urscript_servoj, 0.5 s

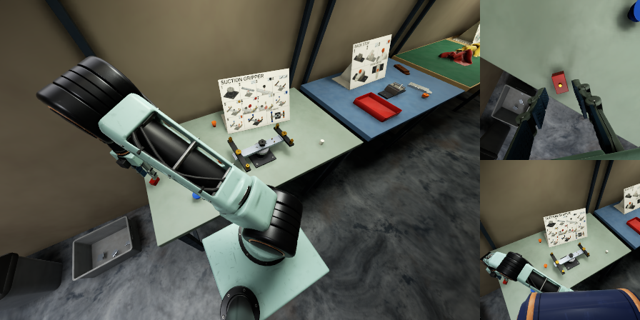R joints -41 50 -13 85 14 46 66, 506 309 77, 0 0 -100, -67 -74 0, 46. Torso joints 454. Base. Head -27 55. Camera -16 102 719, 51 -26 -82, -46 -89 0
servoj([-0.7221, 0.8707, -0.2210, 1.4893, 0.2364, 0.8111, 1.1463])
rq_move(169)
set_torso([0.454])
set_base([0.000, 0.000, 0.0000])
set_head([-0.4742, 0.9601])

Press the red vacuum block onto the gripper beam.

servoj([-0.7165, 0.8993, -0.2138, 1.4921, 0.2432, 0.7782, 1.1418])
set_head([-0.4732, 0.9596])
